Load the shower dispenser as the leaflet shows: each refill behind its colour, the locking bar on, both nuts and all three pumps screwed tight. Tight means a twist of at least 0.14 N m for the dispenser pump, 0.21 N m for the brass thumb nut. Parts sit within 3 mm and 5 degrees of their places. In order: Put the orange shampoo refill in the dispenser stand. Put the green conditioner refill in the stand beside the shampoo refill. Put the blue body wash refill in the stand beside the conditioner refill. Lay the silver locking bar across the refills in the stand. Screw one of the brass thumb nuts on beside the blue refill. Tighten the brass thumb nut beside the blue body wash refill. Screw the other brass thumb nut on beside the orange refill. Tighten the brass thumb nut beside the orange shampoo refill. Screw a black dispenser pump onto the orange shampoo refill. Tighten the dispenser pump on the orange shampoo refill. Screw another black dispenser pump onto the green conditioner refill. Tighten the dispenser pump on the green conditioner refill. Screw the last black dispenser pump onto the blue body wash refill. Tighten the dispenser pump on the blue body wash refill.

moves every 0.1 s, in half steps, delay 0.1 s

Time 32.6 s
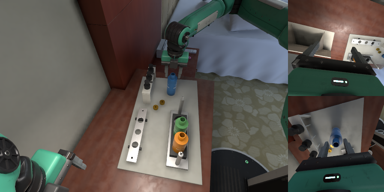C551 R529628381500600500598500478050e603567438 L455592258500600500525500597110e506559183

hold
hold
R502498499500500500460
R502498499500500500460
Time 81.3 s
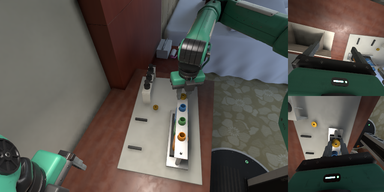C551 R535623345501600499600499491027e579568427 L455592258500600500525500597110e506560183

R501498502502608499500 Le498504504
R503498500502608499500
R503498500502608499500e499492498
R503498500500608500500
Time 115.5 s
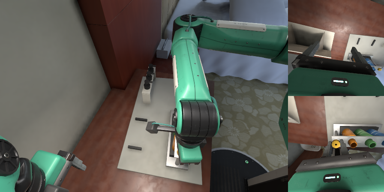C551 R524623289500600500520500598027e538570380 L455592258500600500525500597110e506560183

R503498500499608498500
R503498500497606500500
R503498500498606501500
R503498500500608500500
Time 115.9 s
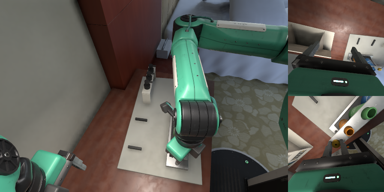C551 R524623289500600500585500552027e538570380 L455592258500600500525500597110e506560183

R503498500500608500500
R503498500500606500500
R503498500500606500500
R503498500500608500500e500496500
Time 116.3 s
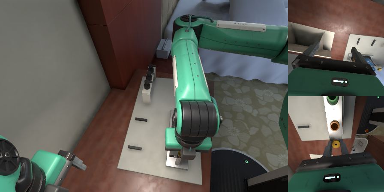C551 R524623289500600500596500473027e538570380 L455592258500600500525500597110e506560183

R503498500500608500500
R503498500500608500500
R503498500500608500500
R503498500498606501500
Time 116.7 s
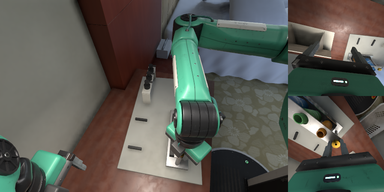C551 R524623289500600500545500411027e538569380 L455592258500600500525500597110e506560183

R503498500498606501500
R501496502499608498500e501494502
R501496502499608498500
R501496502500608500500
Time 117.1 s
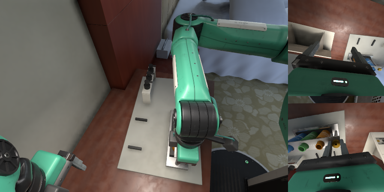C551 R524623289501600500466500406027e538568380 L455592258500600500525500597110e506560183

R501496502500606500500
R501496502500606500500
R501496502500608500500
R501496502500600500500
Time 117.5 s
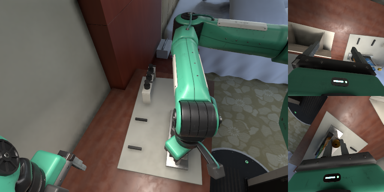C551 R524623289500600500408500461027e538568380 L455592258500600500525500597110e506560183

R503496500500562500500
R503496500500522500500
hold
hold
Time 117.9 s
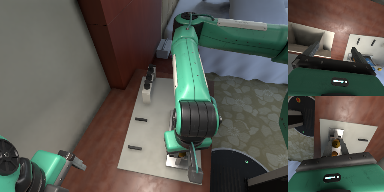C551 R524623289500600500401500488027e538568380 L455592258500600500525500597110e506560183

hold
hold
hold
R503494500
hold
hold
R503494500500500500510
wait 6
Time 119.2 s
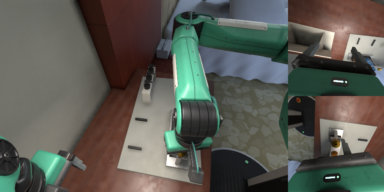C551 R524622288500600500401500488037e538567380 L455592258500600500525500597110e506560183

hold
R502500503500476500500
R504500502500432500500
R503498500498402501500
R503498500498394501500
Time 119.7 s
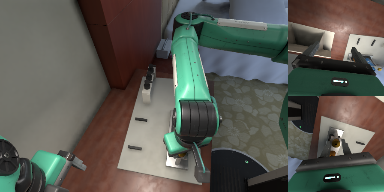C551 R524623289501600500411500455037e538568380 L455592258500600500525500597110e506560183

R502498503500392500500
R502498503500392500500
R503498500500394500500
R503500500498392501500
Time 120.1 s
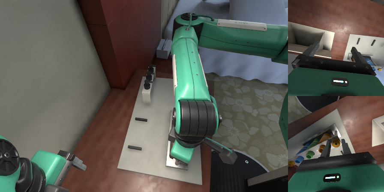C551 R524623289501600500472500404037e538569380 L455592258500600500525500597110e506560183

R503500500498392501500
R502498503501394502500
R501498502501394502500
R503498500498392501500
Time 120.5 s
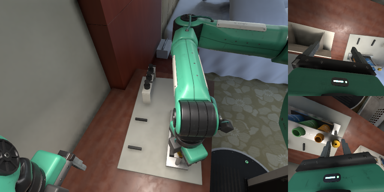C551 R524623289501600500551500414037e538569380 L455592258500600500525500597110e506560183

R503498500497392500500
R502498503500394500500
R501498502500394500500
R503498500500392500500
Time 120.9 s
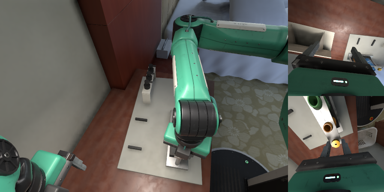C551 R524623289501600500598499479037e538570380 L455592258500600500525500597110e506560183

R503498500498392501500
R503498500498392501500
R501498502500394500500
R503498500500394500500
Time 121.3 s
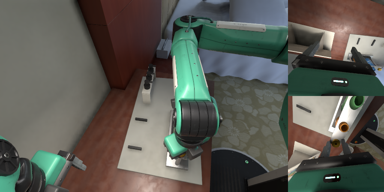C551 R524623289500600500581500558037e538570380 L455592258500600500525500597110e506560183

R503498500500392500500
R504498502500392500500
R502498503498394501500
R501500502498394501500
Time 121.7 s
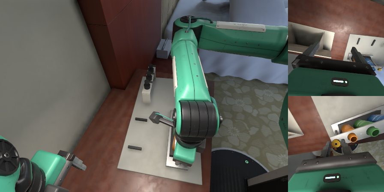C551 R524623289501600500513500599037e538571380 L455592258500600500525500597110e506560183

R503500500500392500500
R503498500501392502500
R503498500500394500500
R503498500500394500500
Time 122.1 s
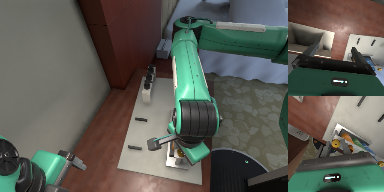C551 R524623289500600500436500577037e538571380 L455592258500600500525500597110e506560183

R501498502500418500500
R502498503500460500500
hold
hold
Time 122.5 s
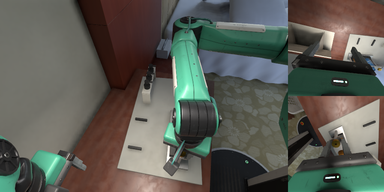C551 R524623289501600500408501538037e538571380 L455592258500600500525500597110e506560183

R503498500498502501463
hold
R503498500500500500500
hold
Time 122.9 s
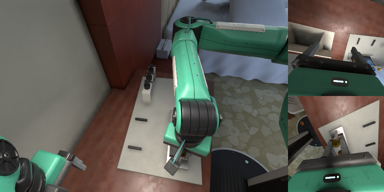C551 R524623289500600499408501539027e538571380 L455592258500600500525500597110e506560183

R503498500500524500500
R503498500500568500500
R503498500500598500500e498492501
R503498500500606500500
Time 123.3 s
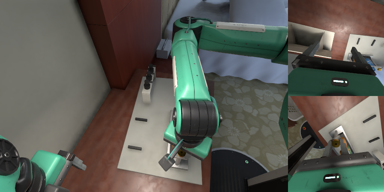C551 R524623289500600499426501568027e538570380 L455592258500600500525500597110e506560183

R503498500500606500500
R503498500502606499500
R503498500502608499500
R503498500500608500500
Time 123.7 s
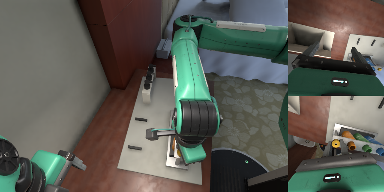C551 R524623289500600500499500600027e538570380 L455592258500600500525500597110e506560183

R503498500500608500500
R503498500500608500500
R503498500500608500500
R503498500500606500500
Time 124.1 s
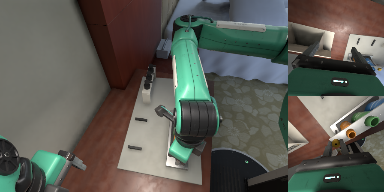C551 R524623289500600500573500568027e538570380 L455592258500600500525500597110e506560183

R503498500500606500500
R503498500500608500500
R503498500500608500500
R503498500500606500500
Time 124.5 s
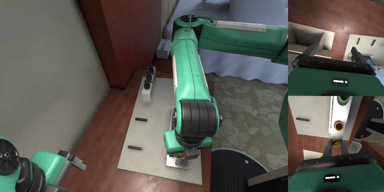C551 R524623289500600500600500493027e538570380 L455592258500600500525500597110e506560183

R503498500500608500500
R503498500499608498500
R503498500499606498500e501492502
R503498500500606500500
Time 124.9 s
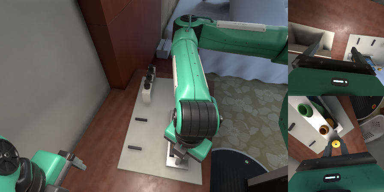C551 R524623289500600500563500422027e538569380 L455592258500600500525500597110e506560183

R503498500500608500500
R503498500499608498500
R503498500499608498500
R503498500500608500500
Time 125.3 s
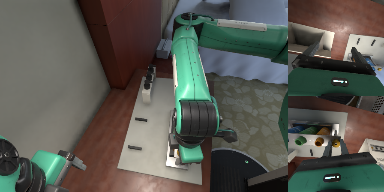C551 R524623289501600500486500401027e538568380 L455592258500600500525500597110e506560183

R503498500500606500500
R503498500500606500500
R503498500500608500500
R503498500500608500500
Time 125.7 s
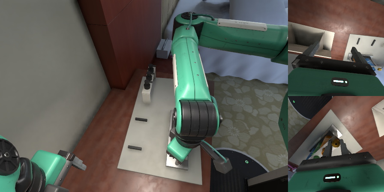C551 R524623289500600500418500443027e538568380 L455592258500600500525500597110e506560183

R503498500500582500500
R503498500500538500500
hold
hold
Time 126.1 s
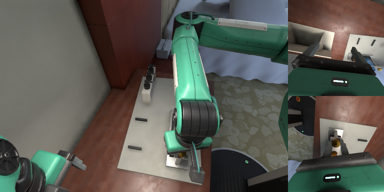C551 R524623289500600500401500487027e538567380 L455592258500600500525500597110e506560183

R503498500500500500510
hold
hold
hold
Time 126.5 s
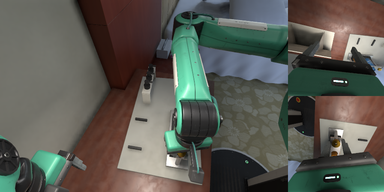C551 R524623288500600500401500487037e538567380 L455592258500600500525500597110e506560183

R502498503500492500500
R502498503500456500500
R503498500500416500500
R503498500500398500500
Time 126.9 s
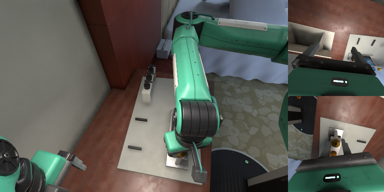C551 R524623289500600500407500464037e538568380 L455592258500600500525500597110e506560183

R503498500500394500500
R501498502500394500500
R501498502500394500500
R504498502501394502500
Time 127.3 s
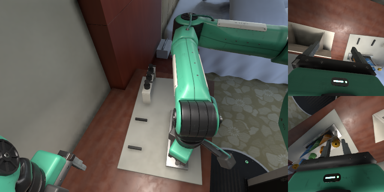C551 R524623289501600500461500408037e538569380 L455592258500600500525500597110e506560183

R504498502500394503500
R501498502498394501500
R501500502500394500500
R501500502500394500500
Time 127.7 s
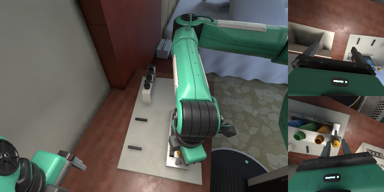C551 R524623289500600500541500409037e538569380 L455592258500600500525500597110e506560183

R503498500500394500500
R503498500501394502500
R503498500501394502500
R503498500500394500500e501500504
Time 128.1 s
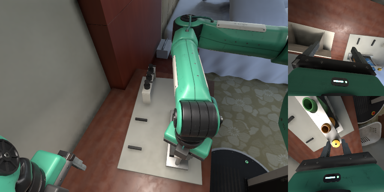C551 R524623289499600501594501467037e538570380 L455592258500600500525500597110e506560183

R501498502500394500500
R502500503500394500500
R504500502500402500500
R503498500500438500500
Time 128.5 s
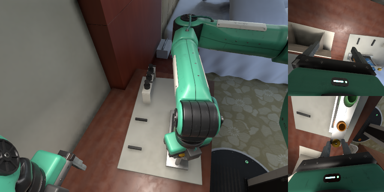C551 R524623289499600500589500545037e538570380 L455592258500600500525500597110e506560183

hold
hold
R503498500500500500463
hold
